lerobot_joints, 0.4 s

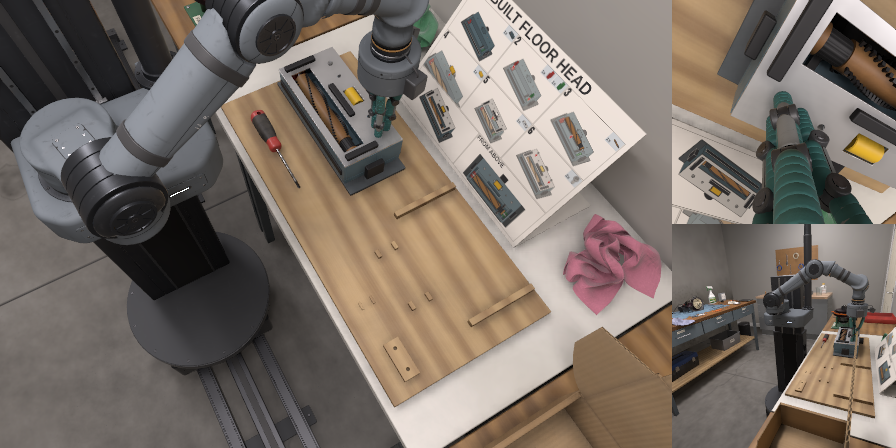R joints -14 -82 50 69 -20 73 92, 160 496 100, 0 -1 -100, -26 -97 1, 10. Torso joints 790. Base. Camera 652 127 894, -39 22 -89, 49 87 0
{"j1.pos": -14.4, "j2.pos": -82.2, "j3.pos": 49.6, "j4.pos": 69.3, "j5.pos": -20.2, "j6.pos": 72.5, "j7.pos": 91.7, "grip.pos": 8, "t1.pos": 790.1, "forward.pos": 0.0, "left.pos": 0.0, "turn_left.pos": 0.0}

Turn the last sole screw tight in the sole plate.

{"j1.pos": -11.8, "j2.pos": -84.9, "j3.pos": 50.8, "j4.pos": 66.5, "j5.pos": -20.7, "j6.pos": 73.9, "j7.pos": 147.1, "grip.pos": 0, "t1.pos": 790.2, "forward.pos": -0.1, "left.pos": 0.0, "turn_left.pos": 0.0}
